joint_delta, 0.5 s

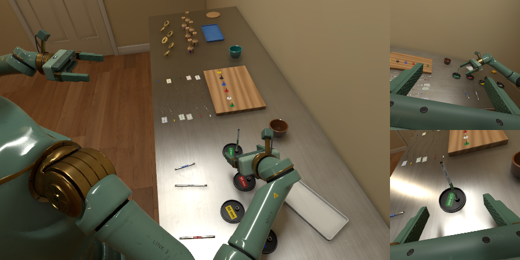R joints -11 56 30 100 -97 79 -76, 449 -450 57, 60 58 -55, 67 -74 -5, 98. L joints 76 57 -62 142 61 -28 -135, 401 25 284, 37 -93 -10, -93 -37 7, 110. Torso joints 294. Camera -55 -570 691, 60 34 -72, 44 -90 -6

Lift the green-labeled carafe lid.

R512489456519452441553500 L500500500500500501499500
